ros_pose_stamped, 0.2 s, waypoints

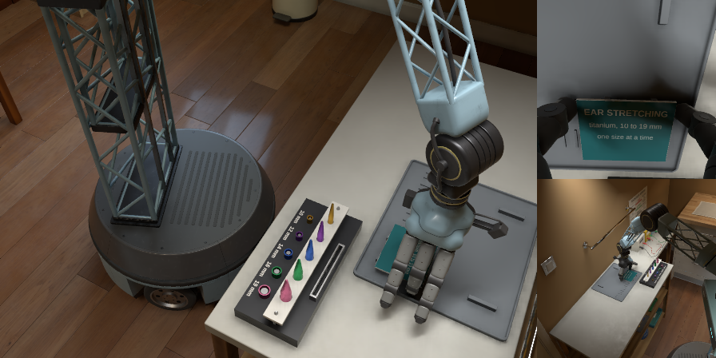R 633 -540 26, 1 -1 -100, -40 -92 1, 110, tips 0 -68 176, 30 123 158, 0 65 178, -30 124 157. Base. Camera 406 -1126 881, -7 66 -75, 100 10 0
pose: {position: {x: 0.6332, y: -0.5404, z: 0.0264}, orientation: {x: 0.979, y: -0.203, z: 0.004, w: 0.005}}
gripper: {position: 0.1099}
thumb: {thumb_x: 0.0000, thumb_y: -0.0677, thumb_z: 0.1755}
index: {index_x: 0.0303, index_y: 0.1234, index_z: 0.1582}
middle: {middle_x: 0.0000, middle_y: 0.0655, middle_z: 0.1779}
ring: {ring_x: -0.0303, ring_y: 0.1243, ring_z: 0.1572}
base: {forward: 0.0000, left: 0.0000, turn_left: 0.000}

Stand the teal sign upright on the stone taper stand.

pose: {position: {x: 0.6327, y: -0.5414, z: 0.0262}, orientation: {x: 0.979, y: -0.203, z: 0.004, w: 0.006}}
gripper: {position: 0.1084}
thumb: {thumb_x: 0.0000, thumb_y: -0.0686, thumb_z: 0.1765}
index: {index_x: 0.0303, index_y: 0.1214, index_z: 0.1592}
middle: {middle_x: 0.0000, middle_y: 0.0627, middle_z: 0.1781}
ring: {ring_x: -0.0303, ring_y: 0.1193, ring_z: 0.1612}
base: {forward: 0.0002, left: 0.0000, turn_left: 0.000}
